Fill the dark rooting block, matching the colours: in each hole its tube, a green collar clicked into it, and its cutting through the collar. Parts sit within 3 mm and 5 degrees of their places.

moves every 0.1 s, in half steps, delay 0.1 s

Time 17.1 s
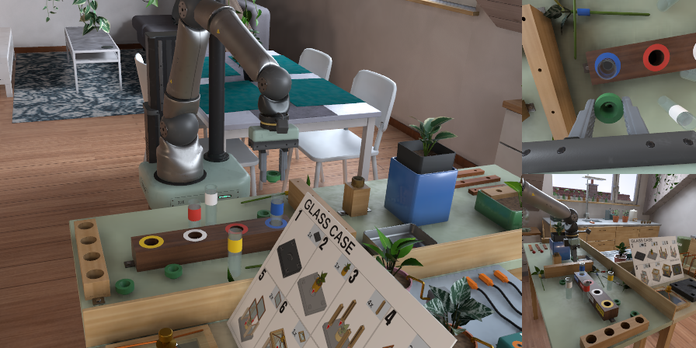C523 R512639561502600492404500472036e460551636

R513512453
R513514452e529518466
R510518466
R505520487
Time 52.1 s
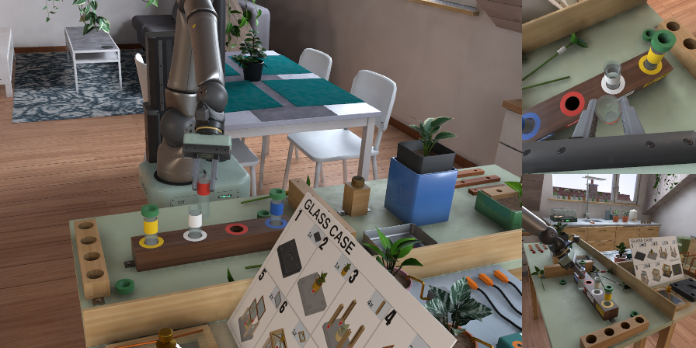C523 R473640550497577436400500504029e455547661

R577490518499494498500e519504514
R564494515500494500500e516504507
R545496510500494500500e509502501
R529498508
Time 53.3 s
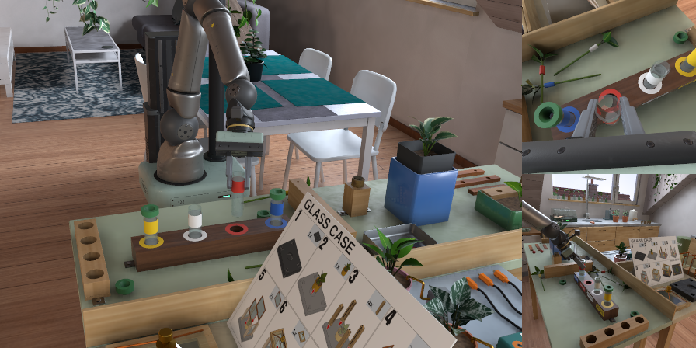C523 R491639548501577436400500499029e459547658

R500510463e536510477
R501512465e531510476
R500518474e527510476
R499522487e522508485
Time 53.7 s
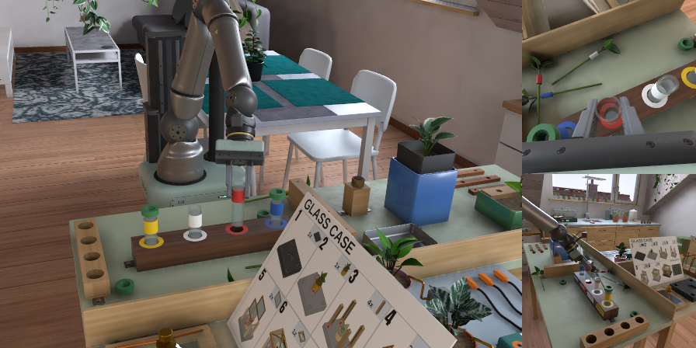C523 R492641540501577436400500499029e467549652

R498528496
R500536500
R500538500
R500532500
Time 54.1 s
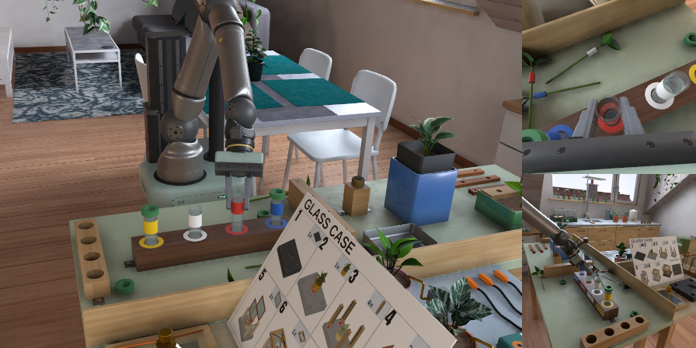C523 R492648539501577436400500499030e472551649

R500522500
R501510502
hold
hold
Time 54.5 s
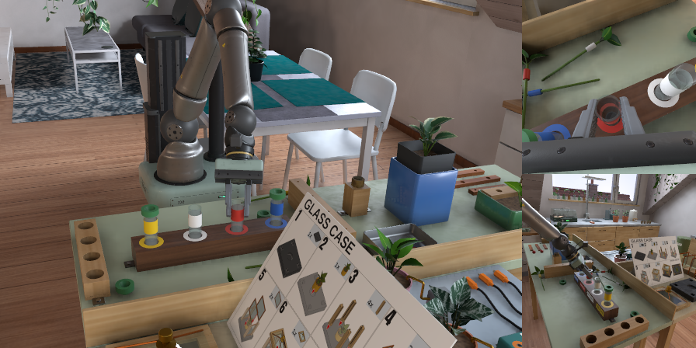C523 R492652539501576435400500499030e476553647

R500504500502500499525
hold
hold
hold
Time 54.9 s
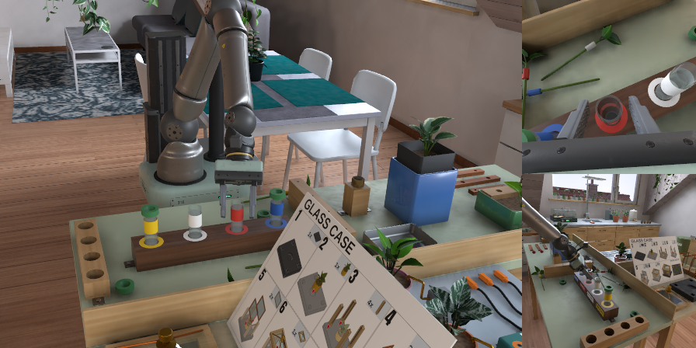C523 R492653539501577436400500499055e475553647

hold
hold
hold
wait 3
R500482511
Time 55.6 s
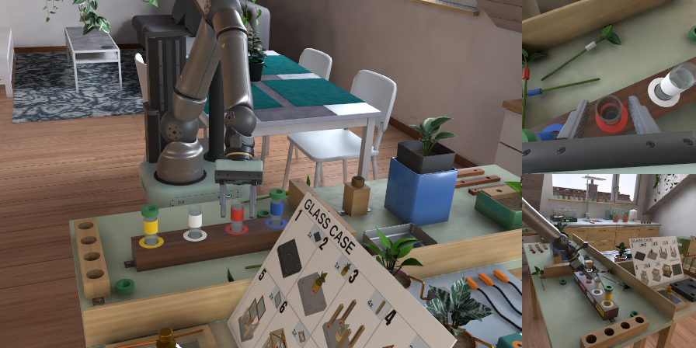C523 R492653539501577436400500499055e475553647

R501464523
R501456530500498500500
R504456531501498502500
R511466539503496501500
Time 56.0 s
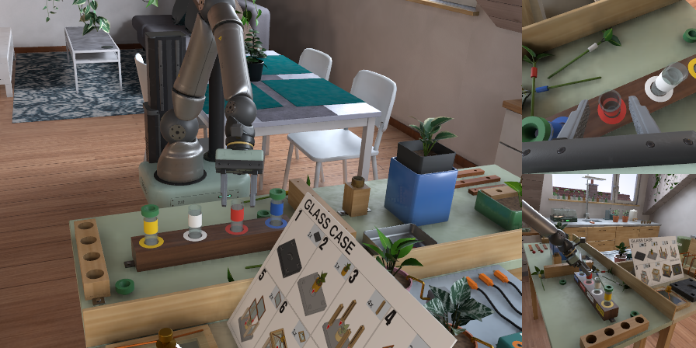C523 R492646543502577436400500498055e470550653

R521480546503494501500
R525492550504492500500
R531498554504492500500e483496533
R531502559504492500500e504502546
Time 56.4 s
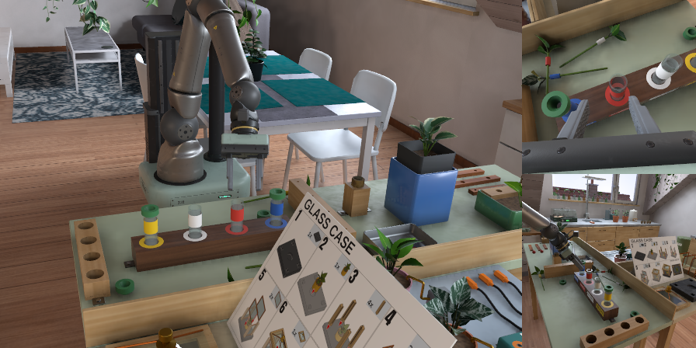C523 R496641553504578438400500493055e460548659

R535508564504490500500e510504552
R536528572504490500500e511506543
R538548571504490500500e514506529
R530560557504490500500e522506512
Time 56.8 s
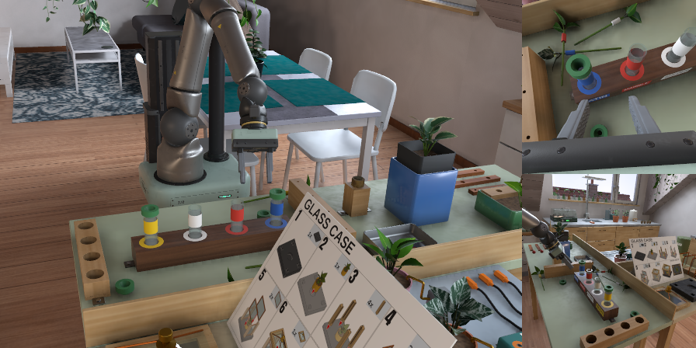C523 R503644567508580441401500487055e462549669

R520558537504494500500
R512544523504496500500
R505528513
R502514504
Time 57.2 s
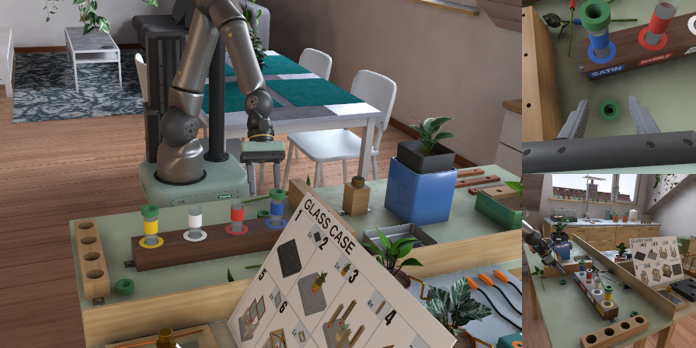C523 R508656577510582443402500481055e467550671

hold
hold
hold
hold
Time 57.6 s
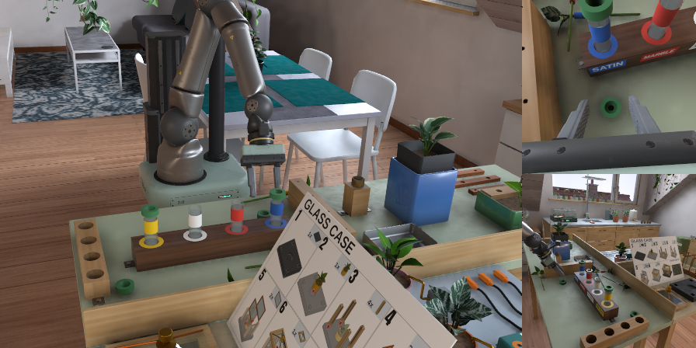C523 R508657577511582444402500481055e469550670

R500514500
R499530498
R498540496
R499544498
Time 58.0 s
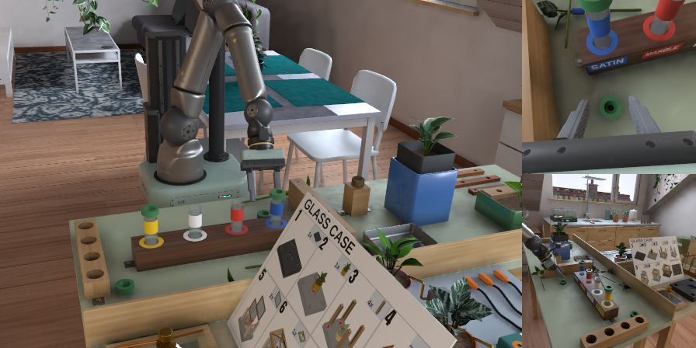C523 R508662577511582444402500481055e472551669

R501542497
R501538497
R499530498
R499522498
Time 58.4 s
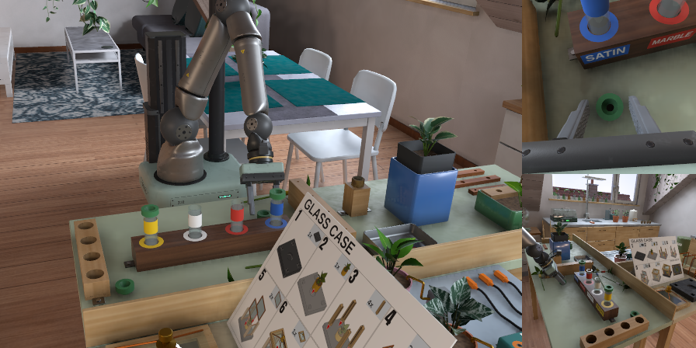C523 R508671576511582444402500481055e481554666

hold
hold
hold
hold
R500500500500500500460
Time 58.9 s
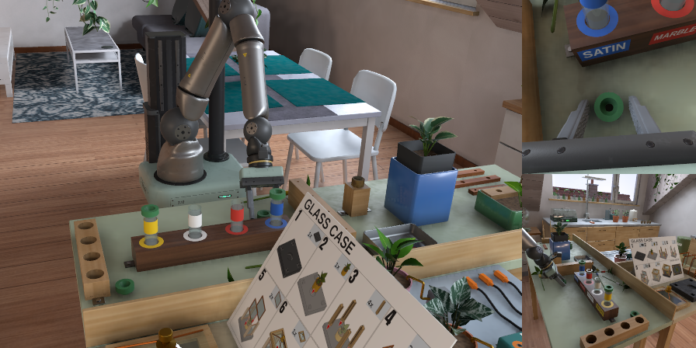C523 R508673576511582444402500481055e484555665

R500500500500500500460
R500500500500500500460
R500500500500500500490
R500500500500500500490
R500500500500500500490
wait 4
R499482498
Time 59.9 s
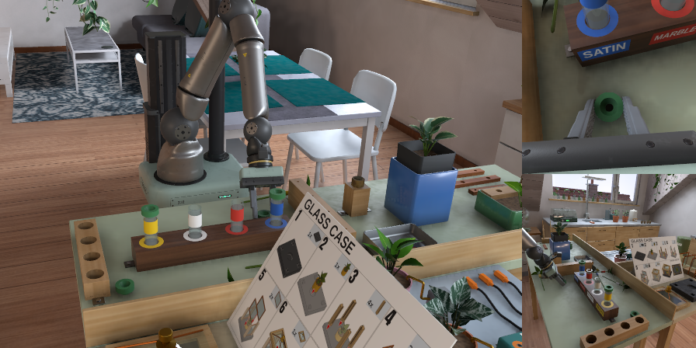C523 R508673576511582444402500481037e484555665

R496462495
R484444483
R475432465
R463428452
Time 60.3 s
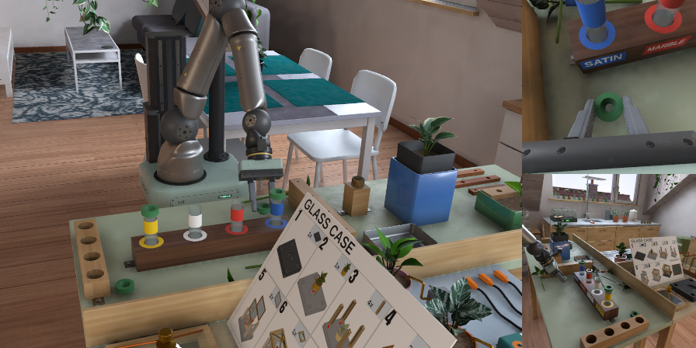C523 R507665574511582444402500481037e475552665

R456430445498500501500e424480477
R454432441e431486479
R458434444e443490482
R461444451e464496491
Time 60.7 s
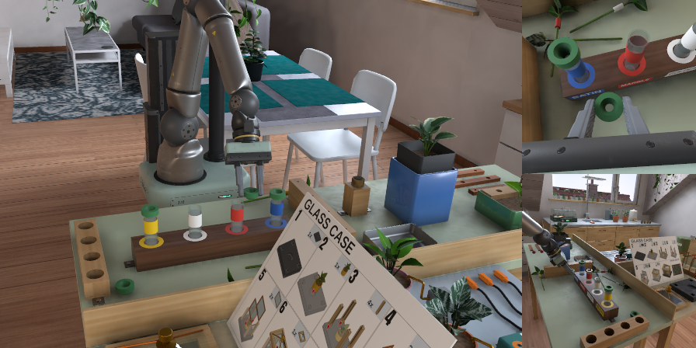C523 R498649563511582444402500481037e457547660

R466454460e482498499
R475466469e494500500
R484478481
R493490492
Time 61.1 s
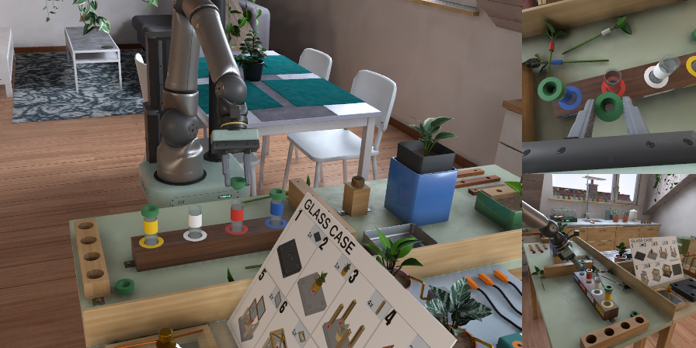C523 R491639554511582444402500481037e452546659

R499496498
hold
hold
R502504484
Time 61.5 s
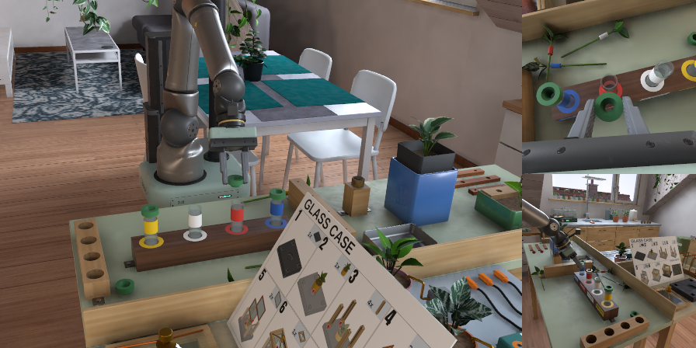C523 R490638552511582444402500481037e452546659

R505508465
R508510451
R510510451
R506516463
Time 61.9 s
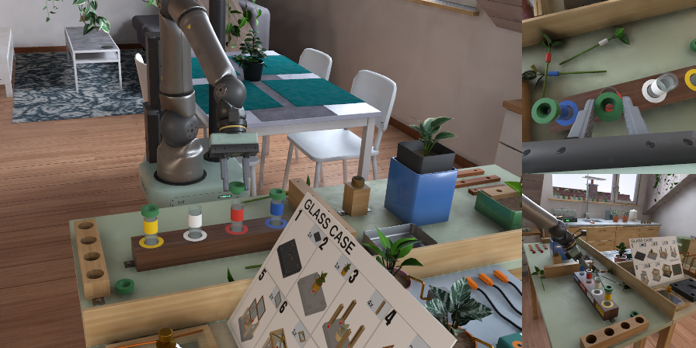C523 R491639544511582444402500481037e443547647

R503520481
R502520495
R502520499
R500520500
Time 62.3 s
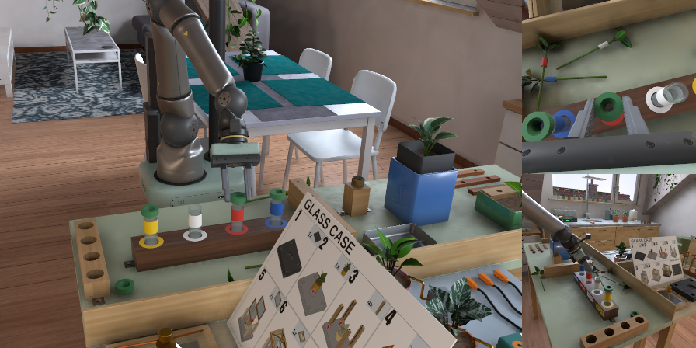C523 R492644541511582443402500481037e438549636

R499522498
R499528498
R499530498
hold
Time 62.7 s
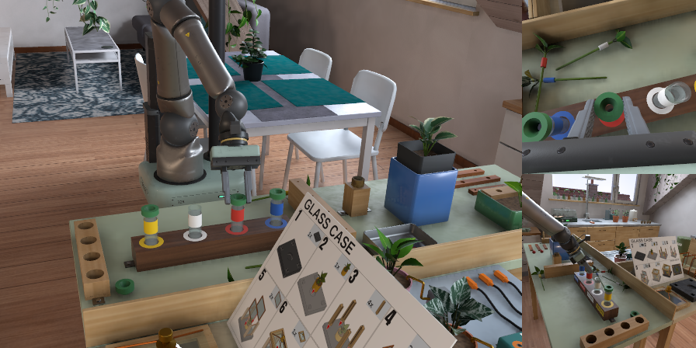C523 R492645540511580442402500481038e439549635

hold
R500524500
hold
hold
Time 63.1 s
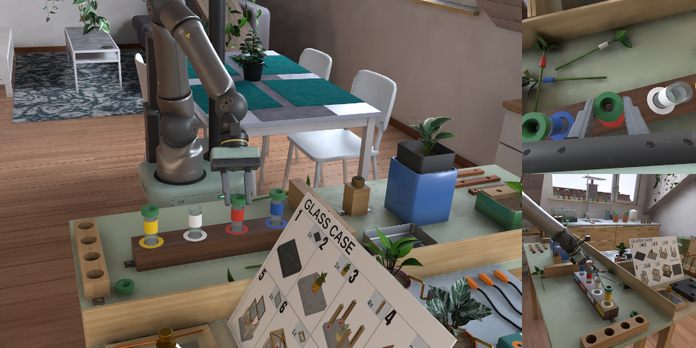C523 R492645540511580442402500481037e439549635

R498512501
R499502503
R499496503
R499490503
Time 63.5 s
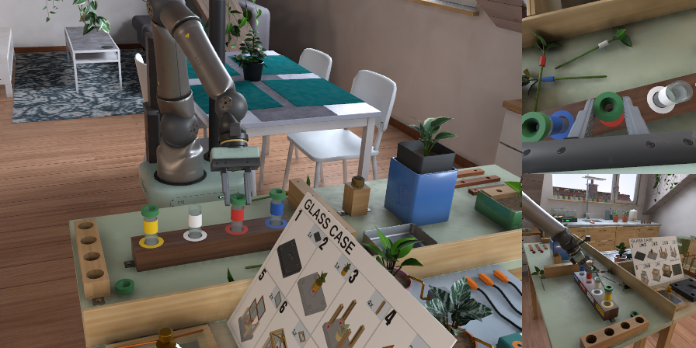C523 R492645540511581443402500481037e439549635

R499490503
hold
hold
hold
R500506500
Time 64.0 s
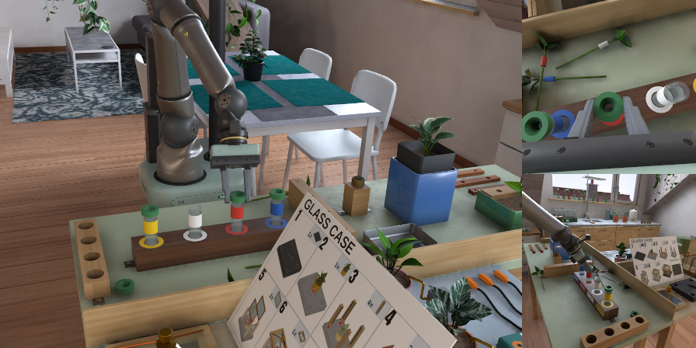C523 R491644541511582443402500481037e439549636

R500512500502500499517
hold
hold
hold
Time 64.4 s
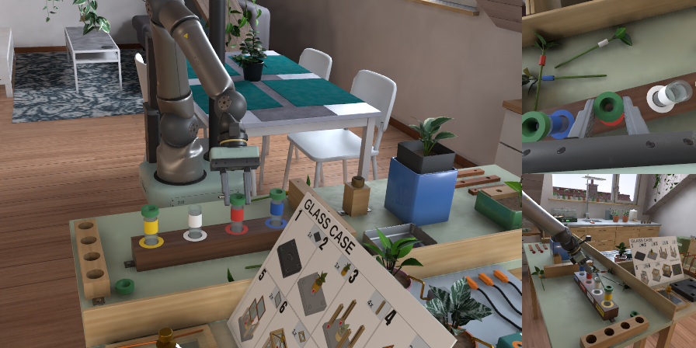C523 R491645540511582444402500481037e438549635

hold
hold
hold
hold
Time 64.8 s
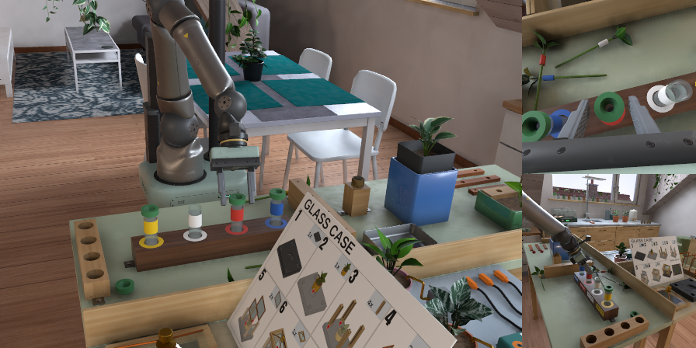C523 R491645541511582444402500481054e438549635

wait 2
R499482507
R495462513
R489452509500504500500
R482454494501510502500
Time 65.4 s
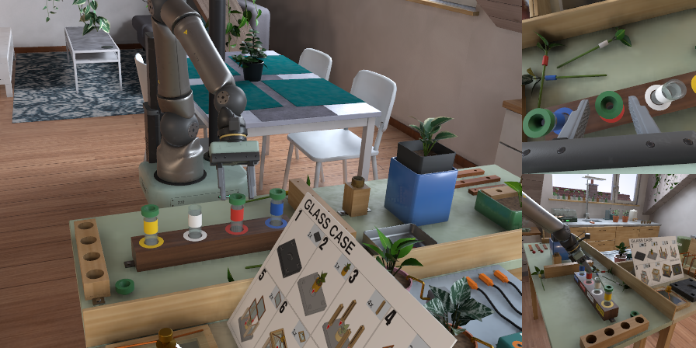C523 R491641542511582444402500481054e439548640

R462466470503526501500
R441482446504542498500
R426494431503554497500
R420498427502558499500
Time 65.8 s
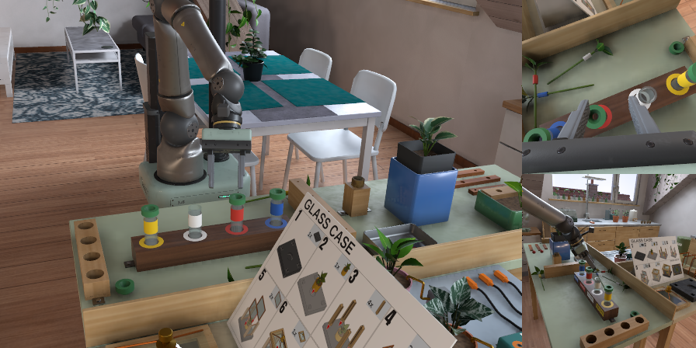C523 R483633536500583444400501500054e439548639

R418500426502560499500
R416502426504560498500
R417502428504560498500
R418502427502560499500e487544417
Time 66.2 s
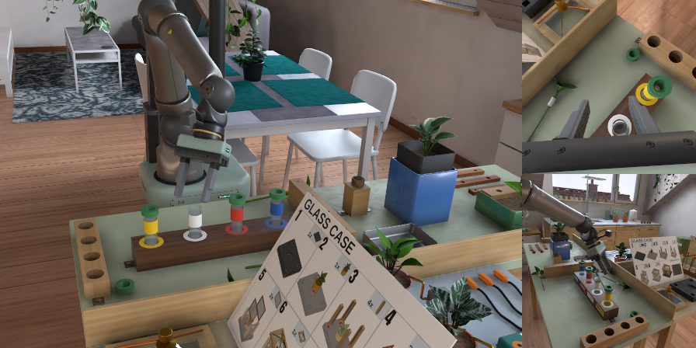C523 R464633520477585452411501545054e434554622

R419500429502558499500
R421502433502558499500
R431510437502554499500
R441522446502546499500
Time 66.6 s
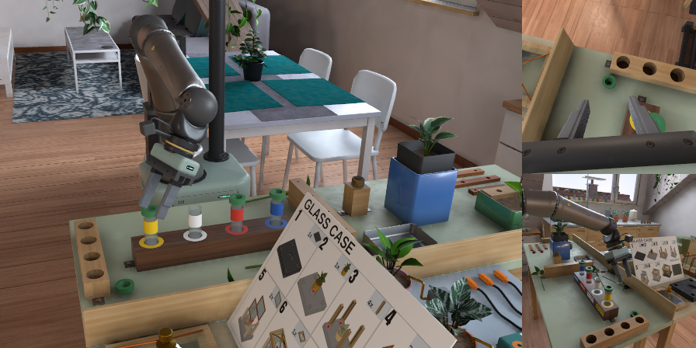C523 R446634504460586469440501580054e433565603

R456550462502532499500
R473576476500520500500
R487582490
R497574497e492522481
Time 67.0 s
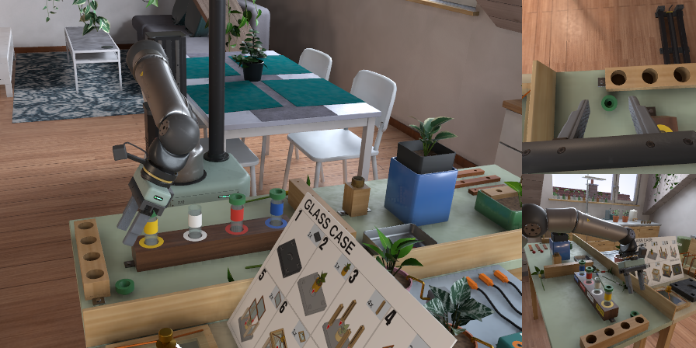C523 R436644495454587482464500593054e434577590

R500554500500500500500e492518486
R500536500
R501514502
hold
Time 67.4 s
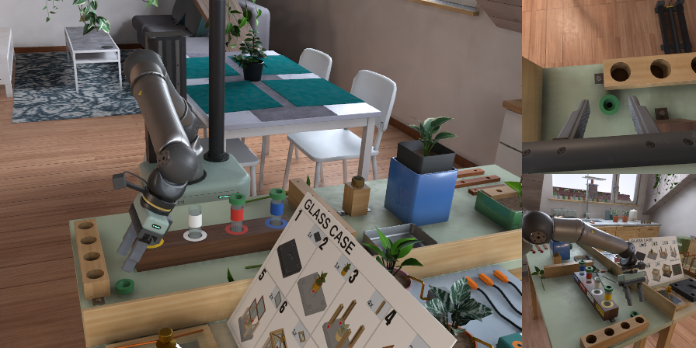C523 R436657495453587483465500594054e433581587

hold
R499514498
R499530498
R499542498
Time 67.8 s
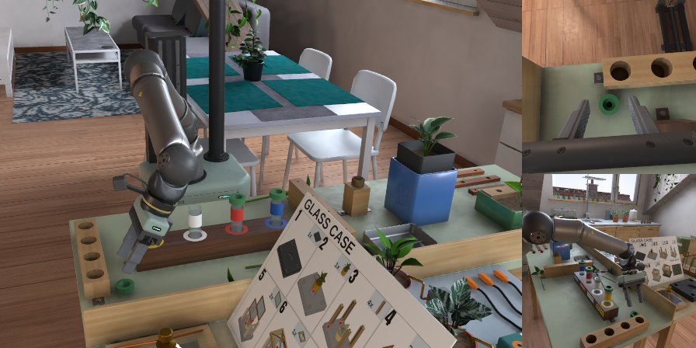C523 R436659495453587482464500593054e433581586

R499544498
R497544497
R495538498
R497528499
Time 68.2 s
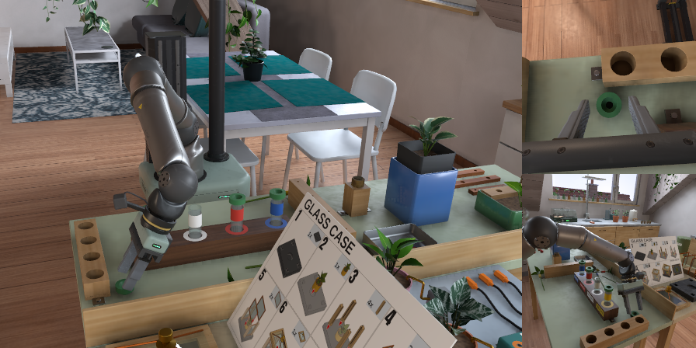C523 R435668494453587482464500593054e433585584

R500520500
R500512500
hold
hold
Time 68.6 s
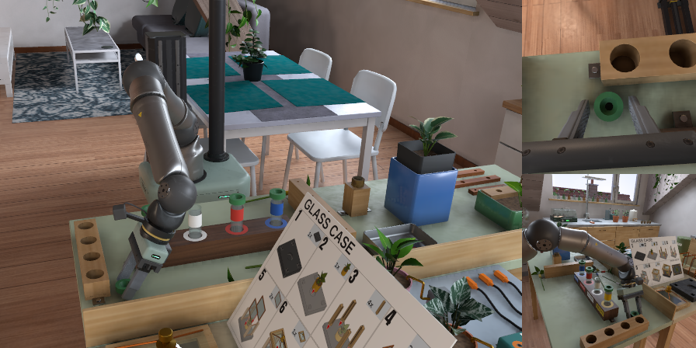C523 R435673494453587482464500593054e433586582

R500500500500500500460
R500500500500500500460
R500500500500500500460
R500500500500500500490
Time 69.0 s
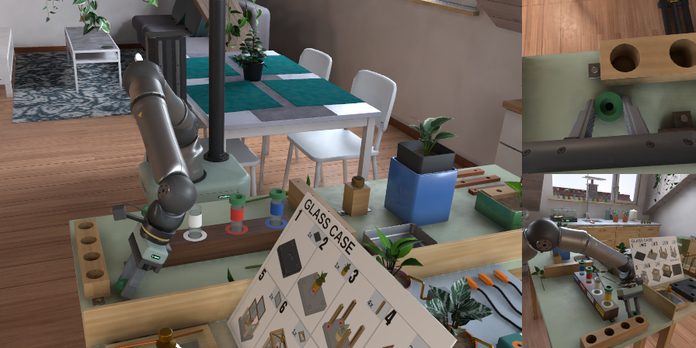C523 R435673494453587482464500593036e433586582

R500500500500500500490
R500500500500500500490
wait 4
R500480500
R500456500
R500428500e494478518
R499410498
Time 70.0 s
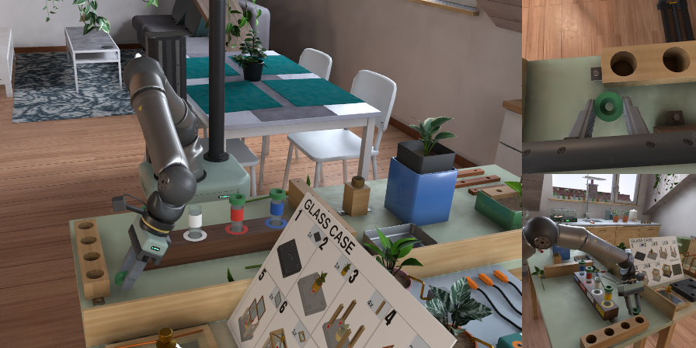C523 R435666494453587482464500593036e433585584

R498398501
R503398503500498500500
R511406515500492500500
R522418532501484502500
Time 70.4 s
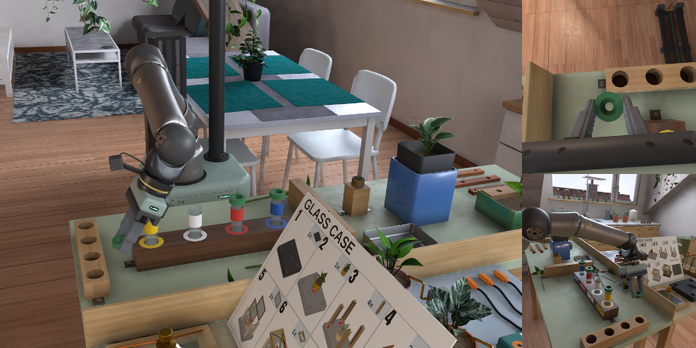C523 R435644495454587481463500593036e433578589

R537444554500472500500
R550472570500462500500e489434580
R557488581500456500500e492438585
R560498583502456499500
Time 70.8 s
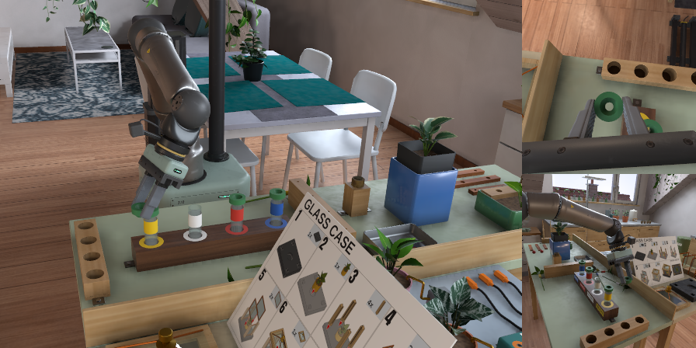C523 R445634508459586470442500581036e432565603

R562500587502456499500
R562500587502454499500
R561500585502454499500
R560502583502456499500
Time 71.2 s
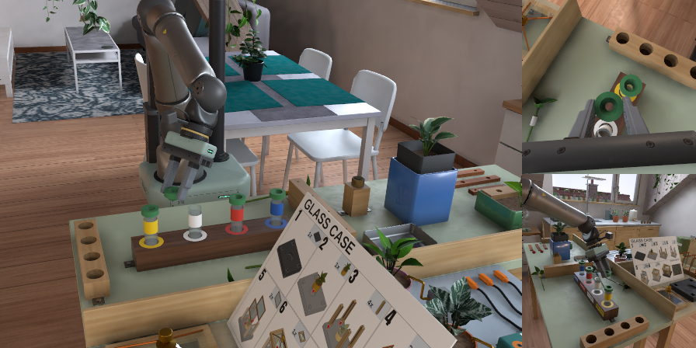C523 R458633527472586458417500556036e434553624

R554508573500460500500
R544516560500464500500
R529520540502474499500
R515516522502484499500
